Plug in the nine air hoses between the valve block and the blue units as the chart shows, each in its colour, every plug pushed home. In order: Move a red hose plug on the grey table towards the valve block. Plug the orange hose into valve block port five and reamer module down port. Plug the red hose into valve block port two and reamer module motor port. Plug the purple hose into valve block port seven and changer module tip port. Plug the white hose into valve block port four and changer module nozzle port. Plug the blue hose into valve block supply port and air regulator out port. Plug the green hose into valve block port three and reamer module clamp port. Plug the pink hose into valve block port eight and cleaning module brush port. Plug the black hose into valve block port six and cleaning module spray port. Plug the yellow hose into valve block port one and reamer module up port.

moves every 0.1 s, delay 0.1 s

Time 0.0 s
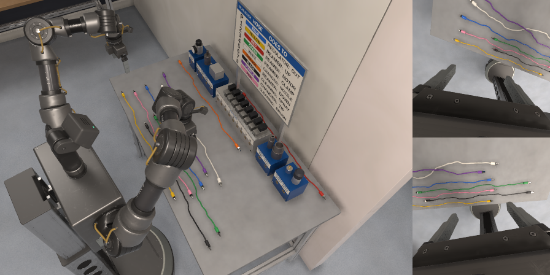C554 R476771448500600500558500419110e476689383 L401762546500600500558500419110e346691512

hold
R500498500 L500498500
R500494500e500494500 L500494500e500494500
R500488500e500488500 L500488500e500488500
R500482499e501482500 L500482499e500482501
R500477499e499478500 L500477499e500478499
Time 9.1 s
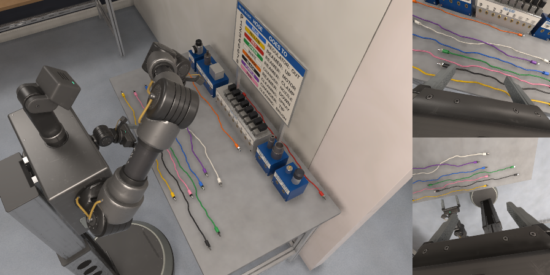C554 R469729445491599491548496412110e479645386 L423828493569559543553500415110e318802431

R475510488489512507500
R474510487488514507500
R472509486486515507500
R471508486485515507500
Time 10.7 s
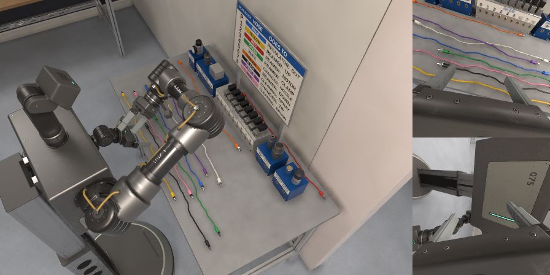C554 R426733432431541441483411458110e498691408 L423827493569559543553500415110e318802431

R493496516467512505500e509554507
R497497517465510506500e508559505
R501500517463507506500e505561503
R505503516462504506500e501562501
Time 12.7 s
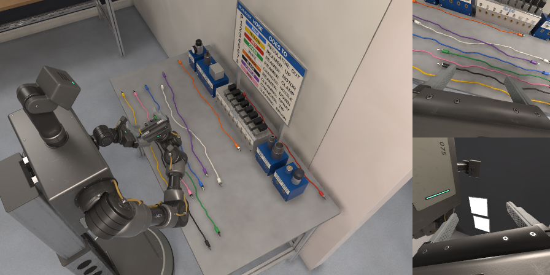C554 R439737452461408499590462521110e461803375 L423828493569559543553500415110e318802431

R535512527472526512500
R541520523471524513500e465517467
R545528517471523514500e464514467
R546534510471522514500e464511468
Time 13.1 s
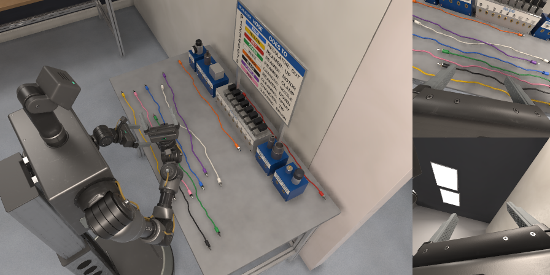C554 R454743462485412544598482497110e447810362 L423828493569559543553500415110e318802431

R547540503471520514500e466508468
R547546495471519515500e466506469
R545551488472518516500e467504470
R541553481473516516500e468502471
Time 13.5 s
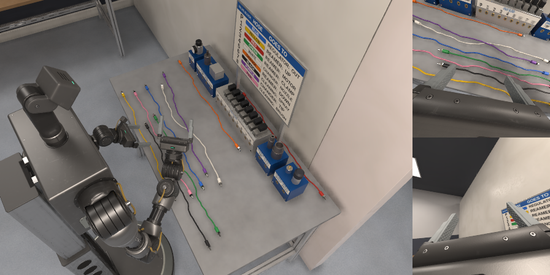C554 R474760462518436575596496474110e434812349 L423828493569559543553500415110e318802431

R537555475474515515500e470500473
R533555469475514515500e470498474
R528555464476514516500e471496475
R523553460477513516500e473495476
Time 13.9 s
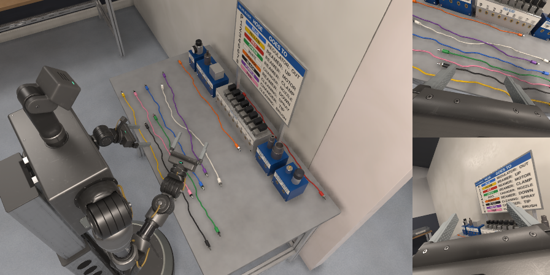C554 R487780453542468585590503457110e425812341 L423828493569559543553500415110e318802431

R518551457478512515500e474494477
R514547455480510514500e476493479
R509543455482509514500e478493481
R505540454483509513500
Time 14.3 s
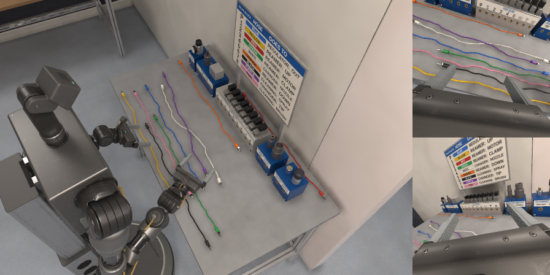C554 R495800436559504581581505441110e415809331 L423828493569559543553500415110e318802431

R502536455484509512500
R500531458485508511500
R498528460487507511500e484493489
R497524463488506510500e485493490
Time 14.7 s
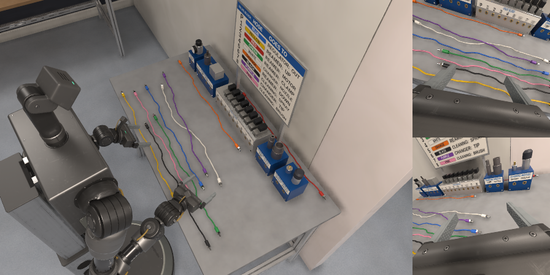C554 R496817416565535568572503430110e406806322 L423828493569559543553500415110e318802431

R496520467490506509500
R495516470491505508500
R495513475492504507500
R496511479494503505500
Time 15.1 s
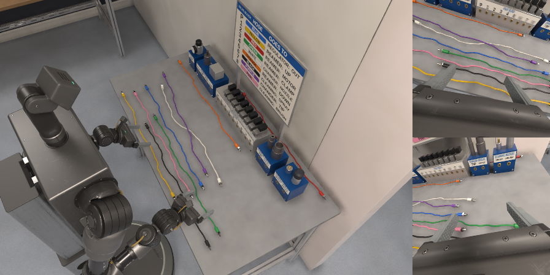C554 R494824403564551557566502425110e402803318 L423828493569559543553500415110e318802431

R497509483495503504500
R497506488496502503500
R498503493
hold
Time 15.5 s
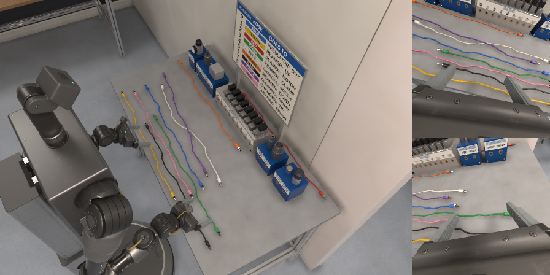C554 R493828396563558552564500423110e400802316 L423828493569559543553500415110e318802431

R500500499
hold
hold
B500500502
B500500510
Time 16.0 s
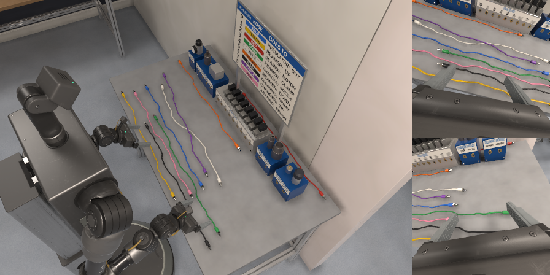C554 R493828396563558552564500423110e400802316 L423828493569559543553500415110e318802430

B500500523
R500500501 B500500537
L499500500 B500500549
B500500559
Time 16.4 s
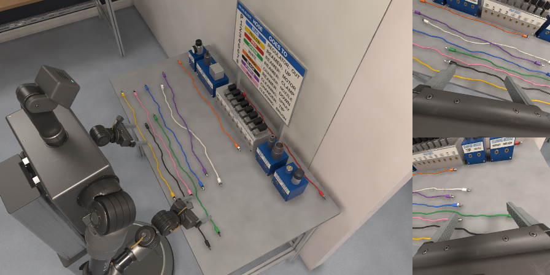C554 R492828405558558556569500428110e407802319 L414828496565559548559500419110e314802424

R500500501 B500500568
B500500573
L499500500 B500500576
B500500577
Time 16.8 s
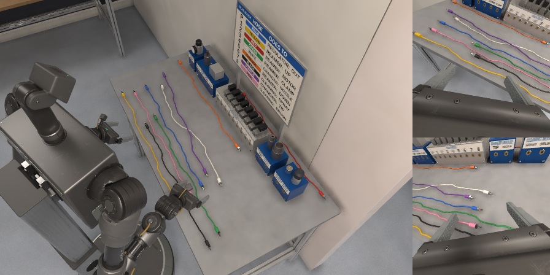C554 R486828428546558567583500444110e422802327 L392828501554559560574500433110e308802410

B500500575
B500500570
B500500562
B500500554
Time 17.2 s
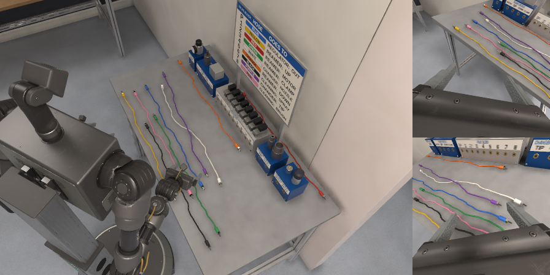C554 R477828448532558575592500460110e431802334 L370828502542559570586500449110e305802398

L501500500 B500500542
B500500529
R500500499 B500500515
R501500499 L501500501 B503500505
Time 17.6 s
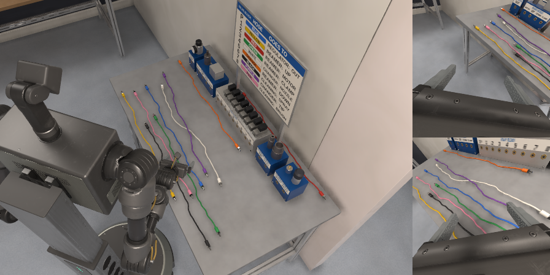C554 R468828461522558578596500473110e438802342 L354828499532559575592500461110e305802388

B511500500
L501500501 B522500499
B533500499
B544500499
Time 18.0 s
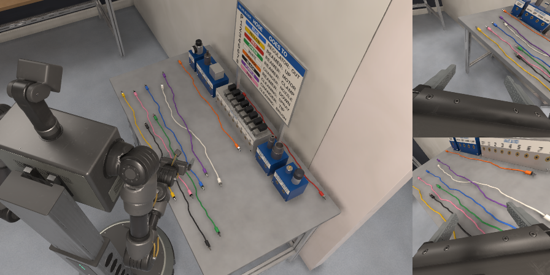C554 R469827466521558579597500474110e441802350 L356827505531558575592500461110e308802396

B552500499
B559500500
R500500500 B564500500
B566500500
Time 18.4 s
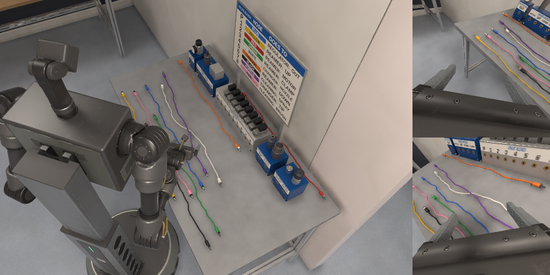C554 R477828488521558578596500474110e449802373 L364827527531558575592500461110e316802419

B567500500
B565500500
B562500500
B554500499
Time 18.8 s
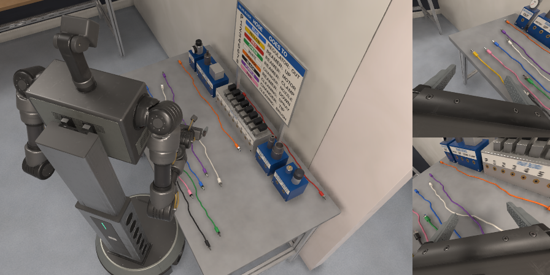C554 R486828515521558578596500474110e458802399 L373828554531559575592500461110e325802445

B546500499
B536500500
B526500500
B514500500
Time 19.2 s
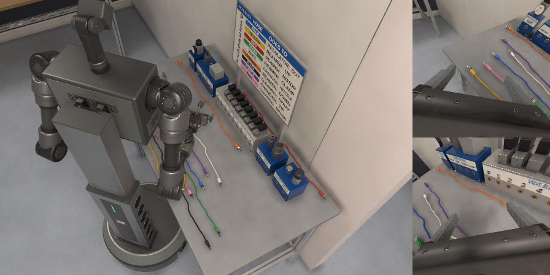C554 R493828533521559578596500474110e463802415 L379828572531559575592500461110e330802461

B504500497
B500500490
B500500478
L501500500 B500500466
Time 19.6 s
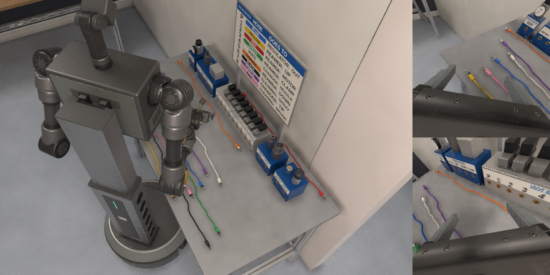C554 R494828532523558578596500472110e462802414 L382827573533558574591500459110e331802464

R502501501 B499500455
B500500445
L501499499 B500500437
R500499498500501500500 B500500430
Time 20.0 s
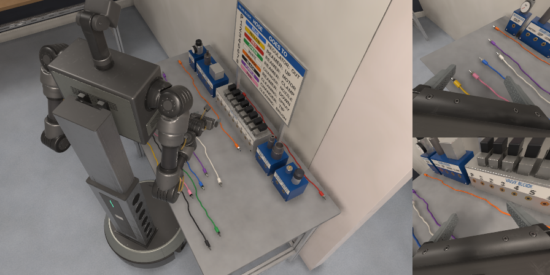C554 R504828519534558574591500459110e455802405 L398828576543559569585500447110e332802475

B500500425
B500500422
B500500421
B500500421
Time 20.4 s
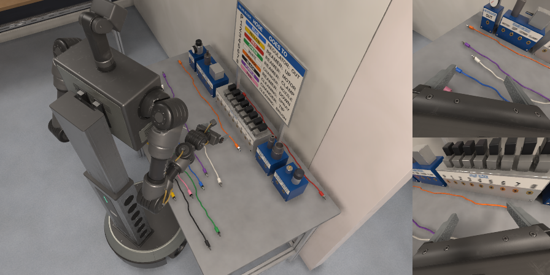C554 R514828495550558564579500439110e439802396 L424827574557559557571500429110e337802491

B500500423
L500500500 B500500427
B500500434
B500500441
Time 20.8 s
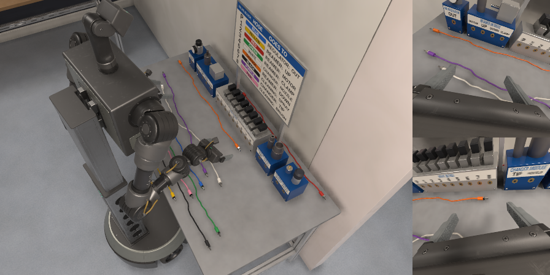C554 R518828470563558551563500423110e424802390 L448827567568559543553500415110e345802505

R500500501 B500500449
B500500460
B500500472
R500500501 L499500501 B500500483
